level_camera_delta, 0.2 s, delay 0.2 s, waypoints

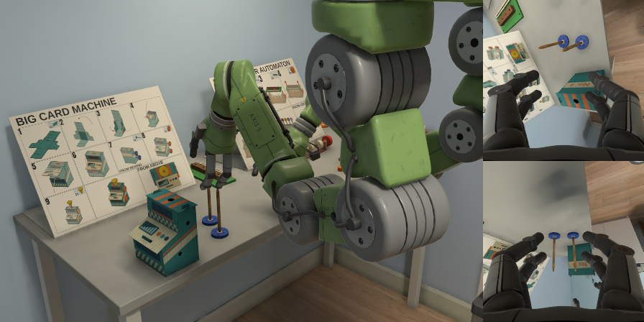R 54 523 1180, -59 77 -26, 40 0 -92, 59, tips 18 -38 147, 18 38 146, -18 38 147, -18 -38 147. L -89 425 1035, -29 86 42, 29 49 -82, 75, tips 19 46 147, 18 -46 147, -18 -46 147, -18 46 147. Base. Camera 1426, -1 37 93, 100 3 0

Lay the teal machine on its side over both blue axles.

R501499501500500500501t500500500i500500500m500501500r500499500 L493505469530436476501t500501500i500500500m500499500r500500500 B499501500
